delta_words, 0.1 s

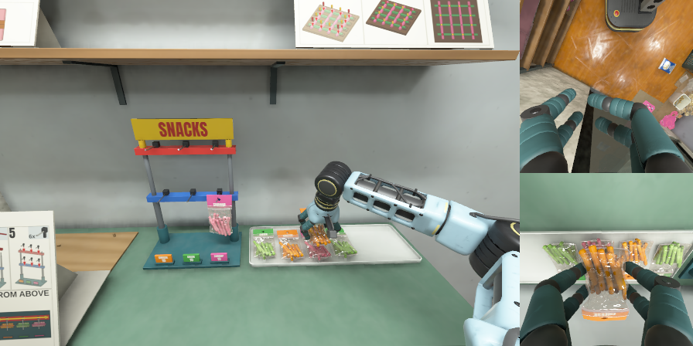R 173 425 521, 1 94 33, -100 2 -3, 44, tips 18 -30 132, 19 30 132, -19 30 131, -19 -31 131. L -572 341 -178, 6 100 -8, 55 -10 -83, 18, tips 19 -15 116, 19 -49 131, -19 -43 131, -19 -7 118. Base. Head -34 24. Camera 548, 0 41 91, 100 0 0

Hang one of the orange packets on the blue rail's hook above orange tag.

R left 65 up 7 near 17 tipaway 14 ccw 1 tipleft 1 close 3t500501500i500498500m500498500r500501500 L right 0 tipaway 0t500500501i500500500m500500501r500500500 B500500500 E501500
